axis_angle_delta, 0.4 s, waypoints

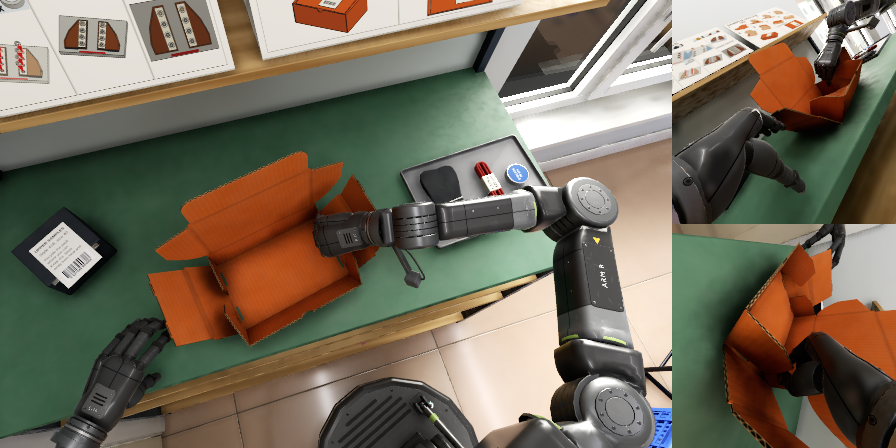R 547 -120 897, 60 -12 -79, 21 98 1, 0, tips 12 43 124, 16 54 125, 6 45 63, -10 43 56, -22 42 51. L 531 250 917, 31 -51 -80, -41 69 -60, 86, tips 15 5 125, 21 -95 127, 4 -99 125, -12 -100 122, -28 -99 105. Base. Camera 308 65 1652, 29 -26 -92, -61 -79 3

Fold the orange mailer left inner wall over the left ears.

right position: 0.2 -0.1 -1.6; rotation: -0.34 0.94 0.10 1.7; thumb: 0.8 3.4 -1.9; index: 0.7 -3.3 -1.9; middle: 0.0 0.0 0.1; ring: 0.0 0.0 0.0; little: 0.0 0.0 0.1
left position: -0.8 -6.7 1.6; rotation: 0.80 0.59 -0.07 1.3; gripper: 8.9; thumb: 0.0 0.1 -0.1; index: 0.0 -0.4 -0.2; middle: 0.0 0.1 0.0; ring: 0.0 0.0 0.0; little: 0.0 -0.2 0.0
base: 0.0 0.0 0.0
